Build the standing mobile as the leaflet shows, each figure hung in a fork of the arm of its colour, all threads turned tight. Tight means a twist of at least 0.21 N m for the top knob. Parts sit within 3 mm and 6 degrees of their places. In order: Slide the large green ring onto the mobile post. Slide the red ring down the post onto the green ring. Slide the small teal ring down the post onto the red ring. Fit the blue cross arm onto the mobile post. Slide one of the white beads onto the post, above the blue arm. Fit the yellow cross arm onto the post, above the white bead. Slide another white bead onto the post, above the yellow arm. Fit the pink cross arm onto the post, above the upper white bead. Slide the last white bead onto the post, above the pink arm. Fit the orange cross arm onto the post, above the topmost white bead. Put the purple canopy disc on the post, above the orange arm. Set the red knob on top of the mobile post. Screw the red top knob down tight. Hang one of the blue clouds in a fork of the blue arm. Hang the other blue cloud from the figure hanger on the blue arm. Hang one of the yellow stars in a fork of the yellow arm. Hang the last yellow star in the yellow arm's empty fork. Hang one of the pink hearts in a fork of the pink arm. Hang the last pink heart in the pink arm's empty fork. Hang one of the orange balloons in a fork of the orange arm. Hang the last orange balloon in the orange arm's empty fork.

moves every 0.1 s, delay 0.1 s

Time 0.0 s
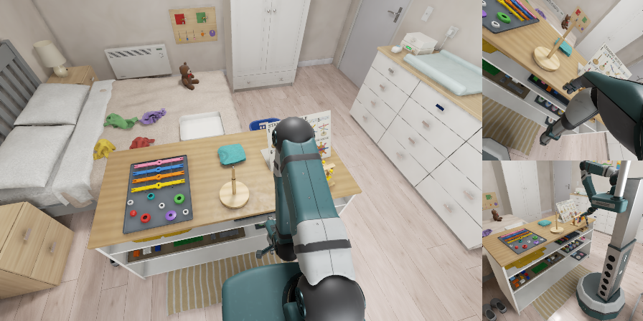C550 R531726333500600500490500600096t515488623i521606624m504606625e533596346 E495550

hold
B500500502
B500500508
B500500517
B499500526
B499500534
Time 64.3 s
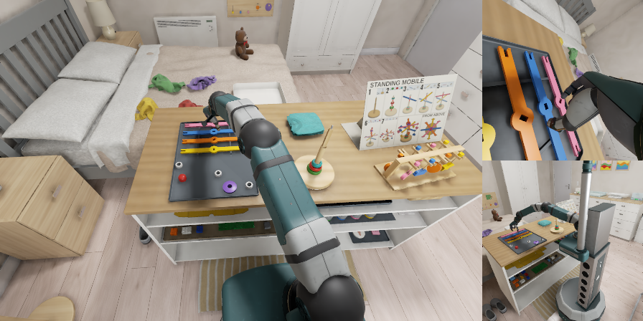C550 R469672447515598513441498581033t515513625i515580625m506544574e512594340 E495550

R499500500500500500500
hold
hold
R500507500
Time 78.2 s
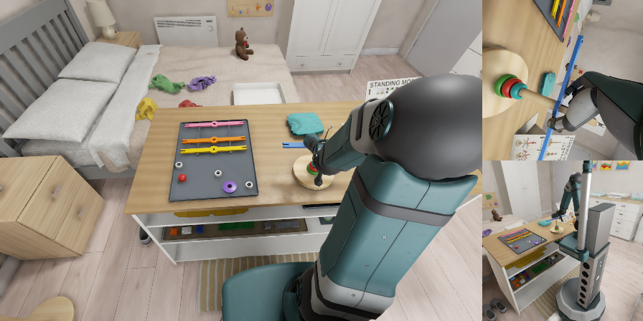C550 R576644385569555547441504581033t515514624i515580626m506543574e547538289 E495550

R493493495500499500500
R485486490500497500500
R478481488498497504500
R474483492496499508500
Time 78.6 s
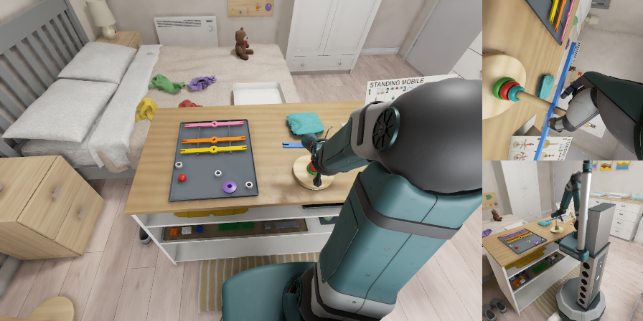C550 R572640383567555549439504579033t515514624i515580626m506543574e546537285 E495550

R470489500494500512500
R466495507492501515500
R464500512490502516500
R465503513491502515500
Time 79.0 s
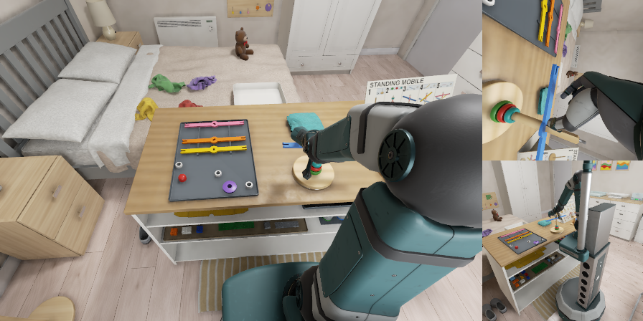C550 R559637383556571543439501579033t515514624i515580626m506543574e543535277 E495550

R476508509493503511500
R487513505495503507500
R495514501497502504500
R498512498
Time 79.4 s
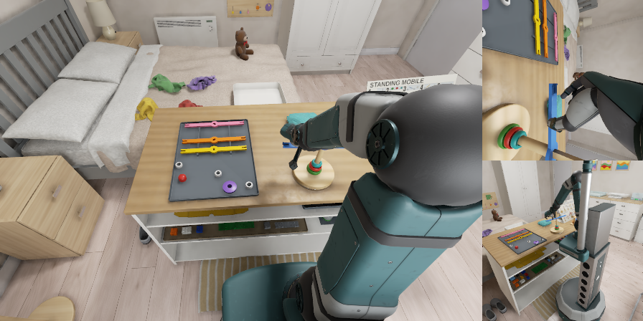C550 R551641386547582533442500582033t515514624i515580626m506543574e542536281 E495550

R499507496
R499503495
R499500495
R499499495
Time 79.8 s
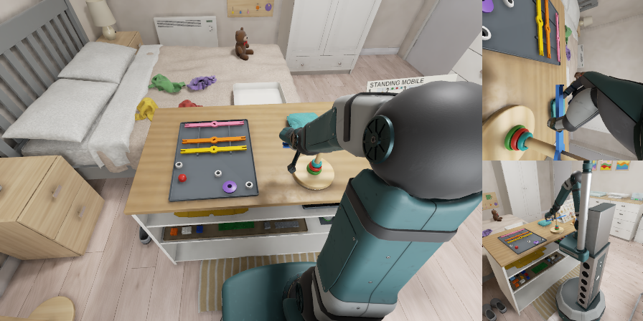C550 R550644384547582533443500582033t515514624i515580626m506543574e542536283 E495550

R500500495
R500500496
R500500496
R499499496
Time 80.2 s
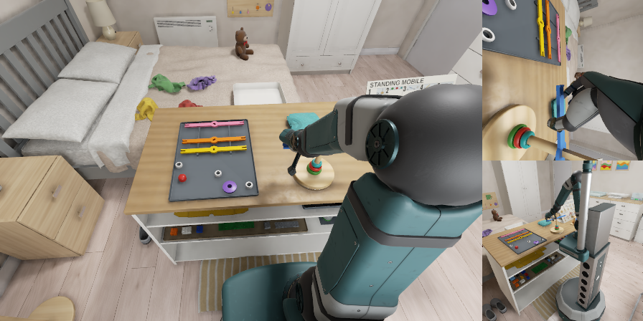C550 R550644383547582533443500582033t515514624i515580626m506543574e542536281 E495550

R500500497
hold
hold
R500500500
hold
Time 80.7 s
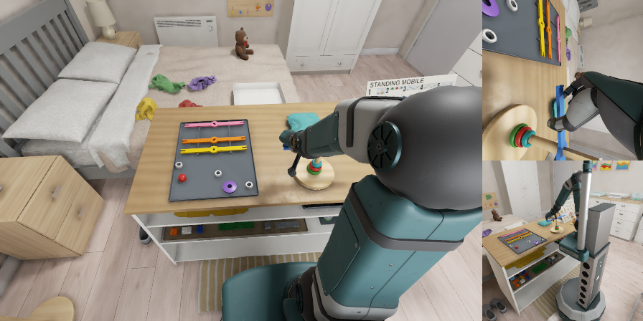C550 R550644382547582533443500582033t515514624i515580626m506543574e542536280 E495550

hold
R500500498
R500500497
hold
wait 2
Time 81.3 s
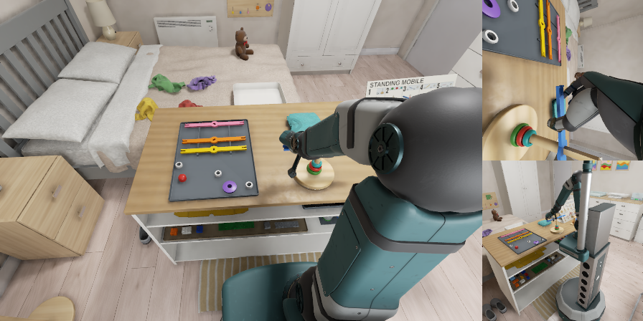C550 R550644381547582533443500582033t515514624i515580626m506543574e542536280 E495550

R500491502
R499482503
R494479502500502504500
R488483500500504508500t500505500i500495500
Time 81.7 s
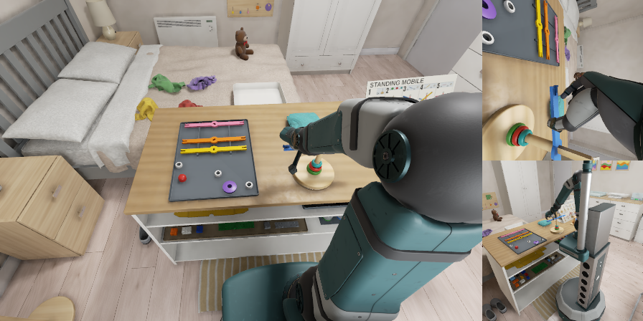C550 R550639382547582533443500582033t515514624i515580626m506543574e542535277 E495550

R481489498500507512500t501504500i501496500
R477495497500508515500t500504500i500496500
R472501498499509517500t500503500i500496500
R469507500499509517500t500502500i500498500
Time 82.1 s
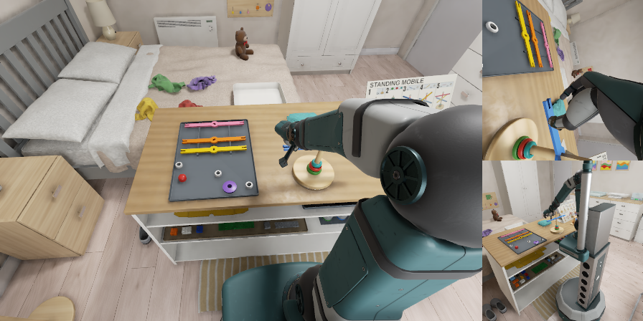C550 R541635381534589529452491587027t515517624i515576626m506543574e541535273 E495550

R467512501499509517500t500503499i500496499m500500499
R466516502498508517500t501500500i500501500m500500501
R464520503498508517500t500499500
R462522503497508518500m500500501
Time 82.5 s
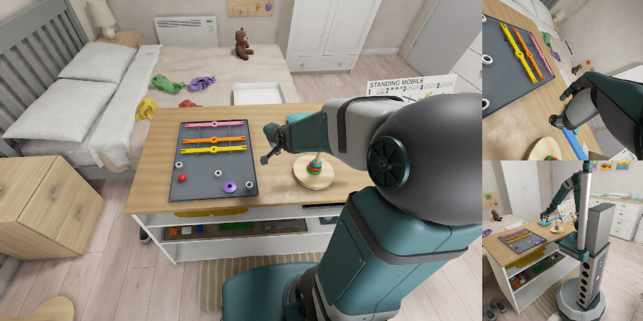C550 R528641381515596523466483593024t515520624i515574625m506543574e540535277 E495550

R462524503497508518500
R462525503497508517500
R462526504496509517500
R463525503496509517500
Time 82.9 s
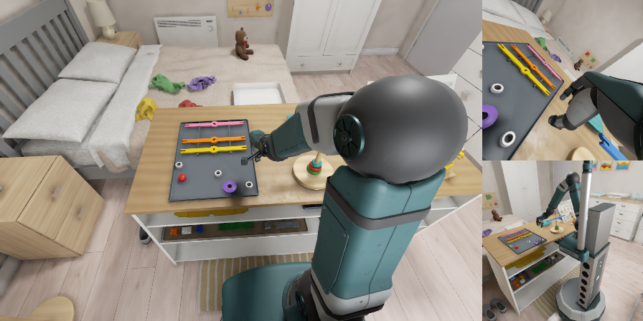C550 R512651382494598518482481597026t515519624i515575626m506543574e537538288 E495550

R465525502495509517500
R466525501495509517500
R468525502495509516500
R469524501495509516500
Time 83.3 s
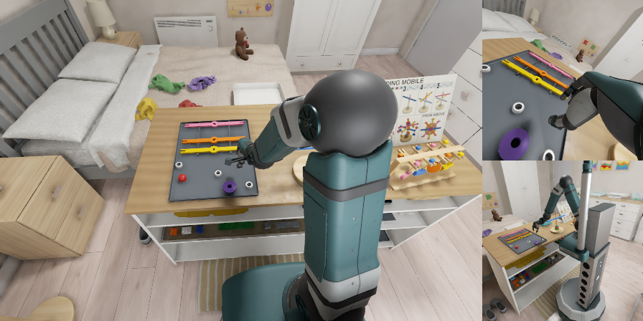C550 R497661383473595513499486599026t515519624i515575626m506543574e531542299 E495550

R471524500494510516500
R474522500494509514500
R480517500496507511500
R487512499497505508500
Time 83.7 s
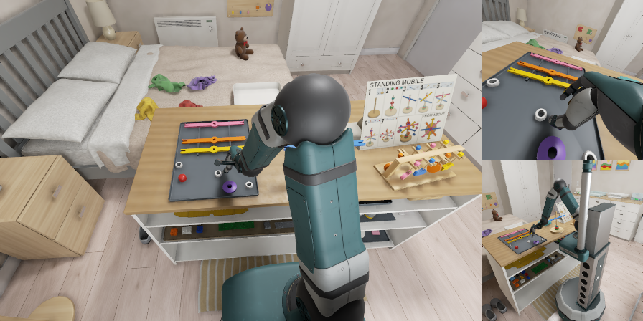C550 R486671383456589510514495599026t515519624i515575626m506543574e525549309 E495550

R493505499
hold
hold
hold
R497509501
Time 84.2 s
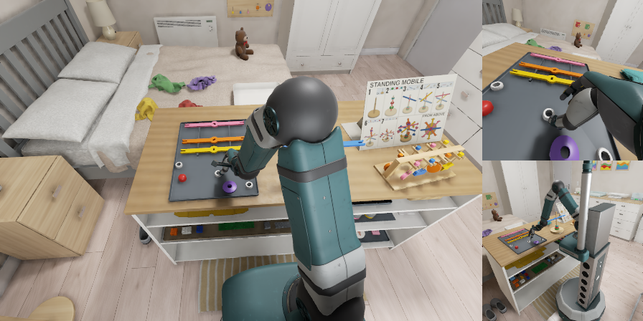C550 R483673383451587511518498598026t515519624i515575626m506543574e522551311 E495550

R493517502500499500500
R490522502
R491520502500499500500
R493516501500499500500
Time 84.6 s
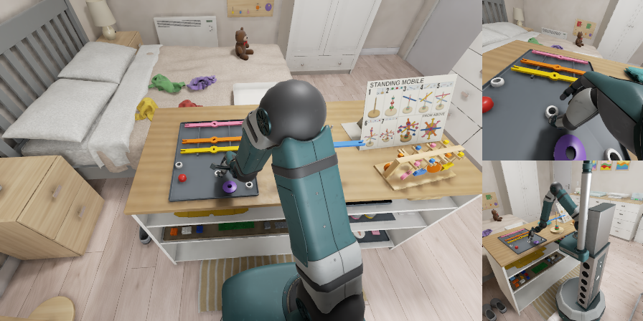C550 R481678384451587510516498599026t515519624i515575626m506543574e520555315 E495550

R495512501500499500500
R497507500
hold
R500500500
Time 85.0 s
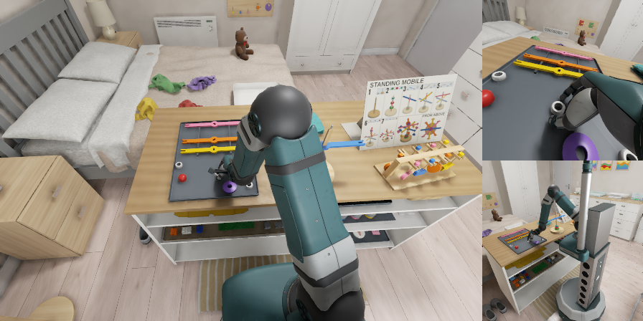C550 R478684384451587509515498599026t515519624i515575626m506543574e517559319 E495550

Rt500505500i500494500
hold
Rt500505500i500494500
Rt500504500i500494500
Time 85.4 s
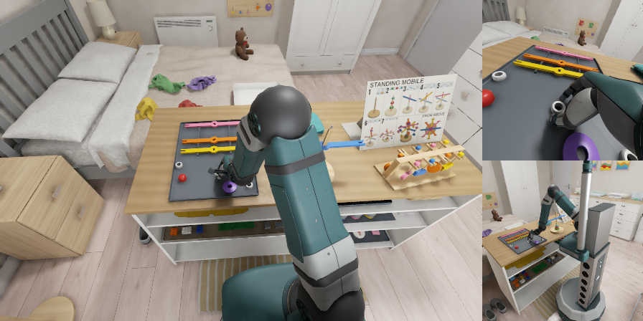C550 R478684384451587509515498599019t515522624i515570626m506543574e517559319 E495550

Rt500504500i500494500
Ri500494500
Rt499500500i500498499
Rt500504499i500494498m500500498
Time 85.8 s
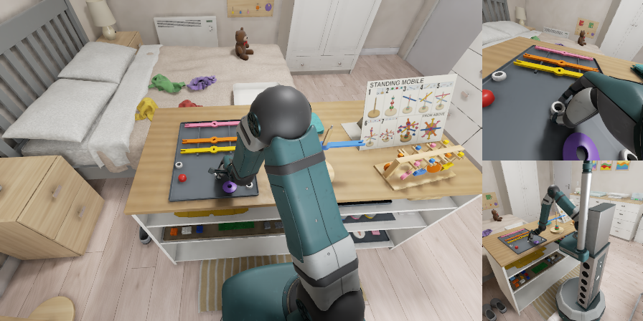C550 R478684384451587509515498599015t515525624i515566626m506543574e517559319 E495550

Rt500505499m500500497
Rt501507499m500500497
Ri501495499m500500497
Rm500500497
Rt500505499m500500497
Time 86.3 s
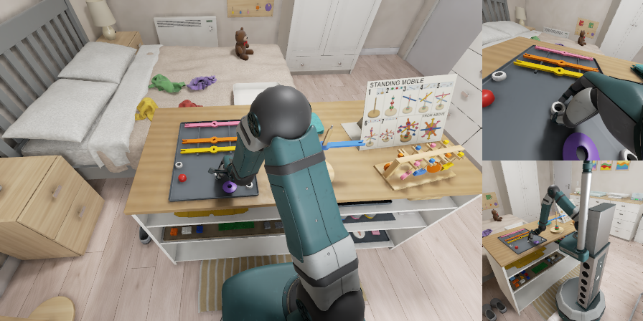C550 R478684384451587509515498599014t515525624i515565625m506543571e517559319 E495550

R500498500
R500489500m500500497
R501479500
R506474500500501500500
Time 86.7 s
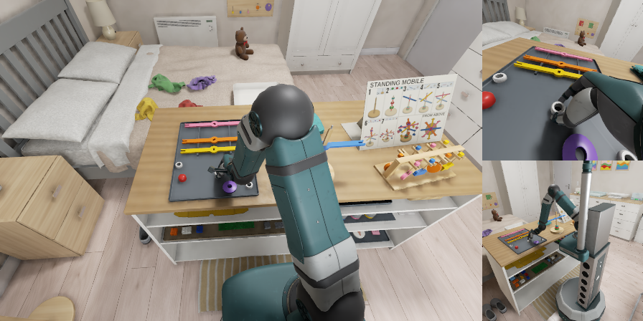C550 R478681384451587509515498599014t515525624i515565625m507544567e517558318 E495550

R511475500500502500500
R522475500500504500500
R531472501500506500500
R539469501500508500500
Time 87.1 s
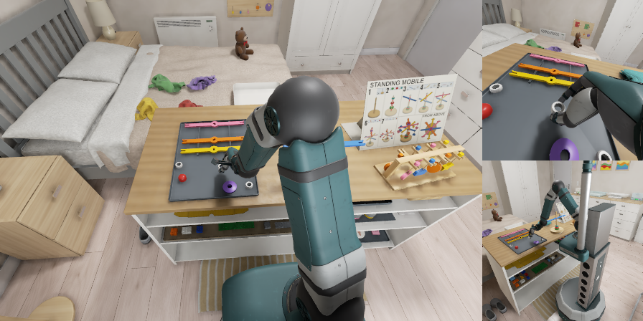C550 R484670384451587511519498598014t515525624i515565625m507543566e522551311 E495550

R543468501500509500500
R545468500500510500500
R546468500500510500500
R546468501500510500500
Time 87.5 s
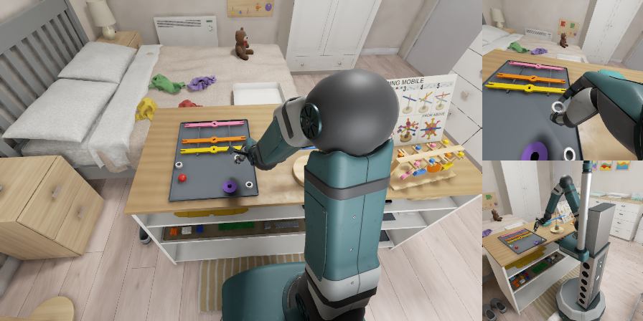C550 R501657385453586518532498595014t515525624i515565625m507543566e532543300 E495550

R546468501500510499500
R546468501500510499500
R547468501499511500500
R547469501499511500500
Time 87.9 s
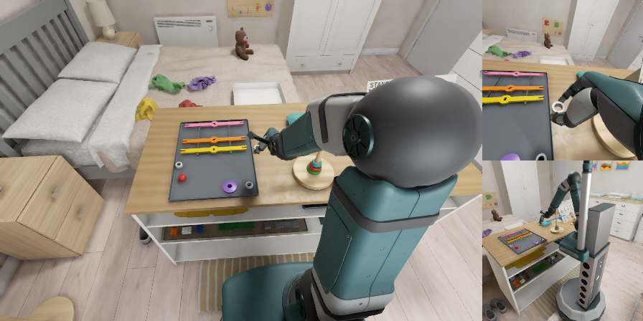C550 R520644385456586524545498589014t515525624i515565625m507543566e539537286 E495550

R547469501500511499500
R548469501500511499500
R548469501500511499500
R548471501500511500500
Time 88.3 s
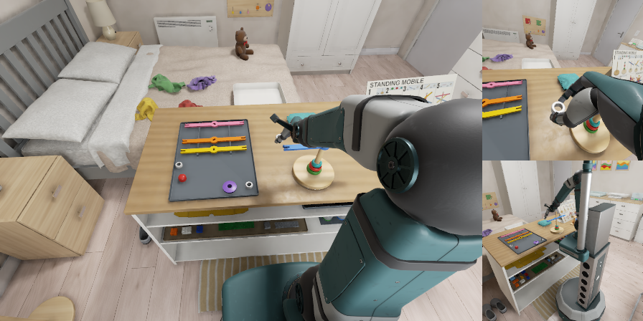C550 R538631386460586530558499581014t515525624i515565625m507543566e542535275 E495550

R549472501500511500500
R550473501500511499500
R552475500500511499500
R552480500500512500500
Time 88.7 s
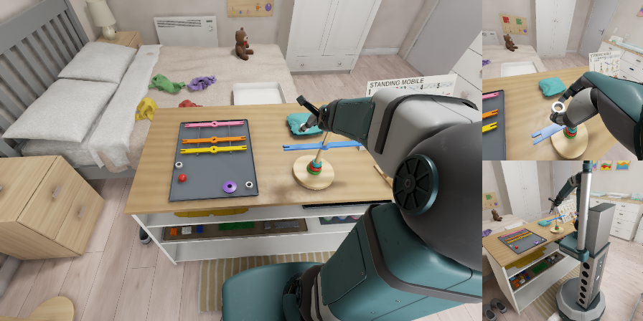C550 R558620386465587536570498571014t515525624i515565625m507543566e542534269 E495550

R549486500500511500500
R540493500500508499500
R529498499500506499500
R516501499
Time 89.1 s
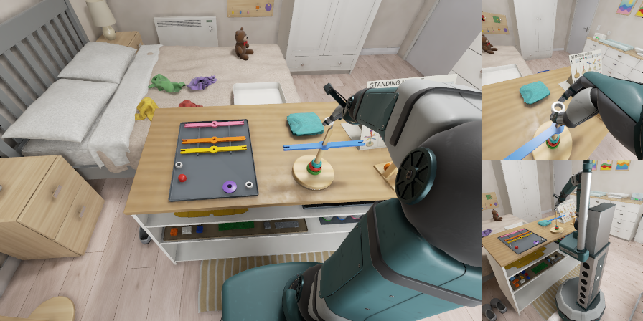C550 R575615386471587540579498561014t515525624i515565625m507543566e543535269 E495550

R507501499
hold
hold
R500505500
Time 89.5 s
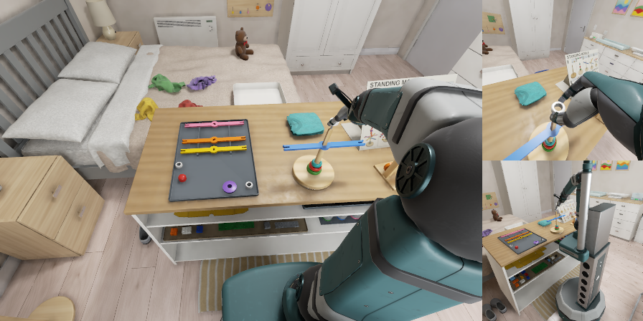C550 R578615386472587541580498560014t515525624i515565625m507543566e543535270 E495550

R500511500
R500513500
R500513500
R500511500
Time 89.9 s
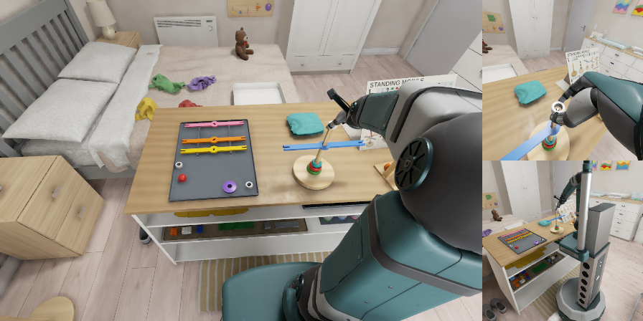C550 R578619386472587541580498560014t515525624i515565625m507543566e544535271 E495550

R500513500
R500516500
R500520500
R500523500
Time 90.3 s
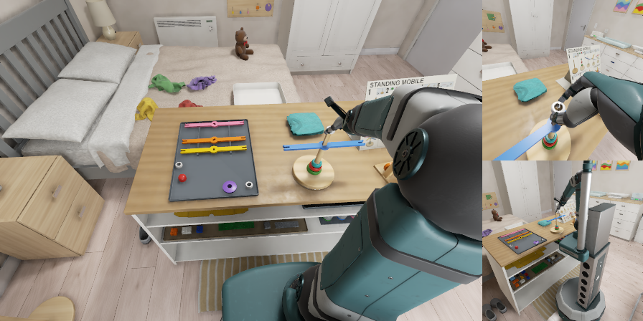C550 R578625386472587541580498560014t515525624i515565625m507543566e545535274 E495550

R500525500
R500525500
R500524500
R500520500t501506499m500501500
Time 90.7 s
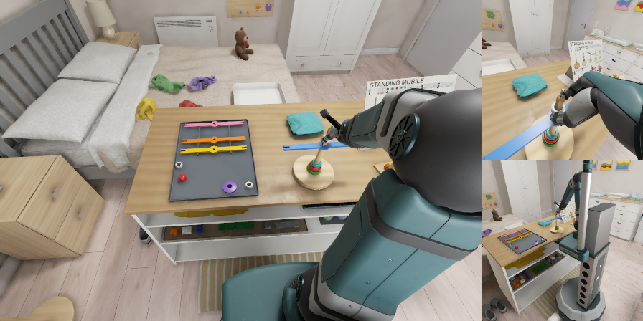C550 R577635386471587541580498560014t515525624i515565625m507543566e547536280 E495550

R500513500t501504499i500496499
R500507500t500501500i500499500m499500500
Rt500499500i500501500m500499500
Rt499497500i500503500
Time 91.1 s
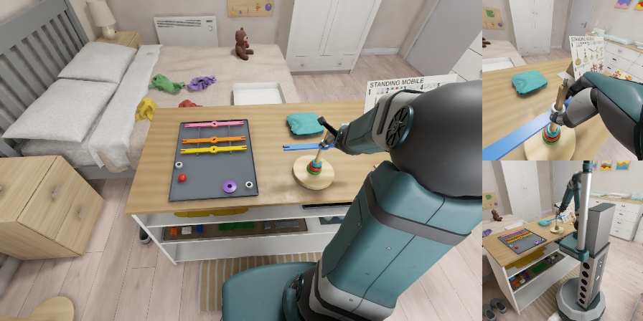C550 R577640386471587541580498560015t515525624i515566626m506544566e549537284 E495550

Rt500495500i500505500
Rt500494500i500508500m500500502
Rt500497500i500506500m500500506
Rt500499500i500503500m500500506
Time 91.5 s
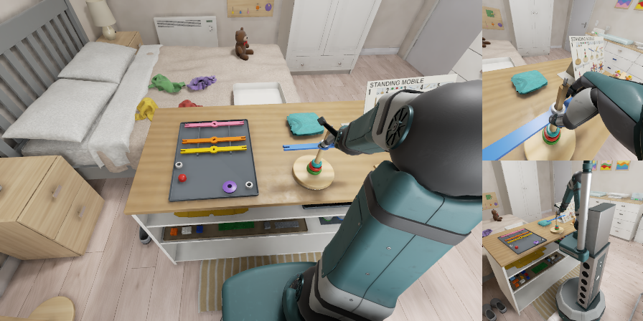C550 R577640386471587541580498560023t515520624i515572626m507543567e549537284 E495550

Rm500500505
hold
hold
R505492493500502500500m500501501
R510483486500503500500
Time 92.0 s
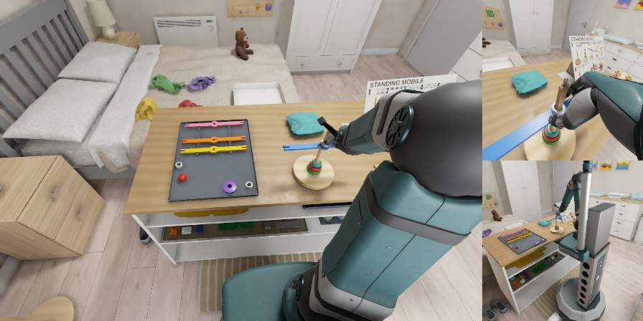C550 R577640386471587541580498560024t515519624i515574626m507543573e549537284 E495550

R509470486499500498500
R504461493497496495500t500495500i500506500
R497456503496492493500t500491500i500509500
R491458510496489492500t500492500
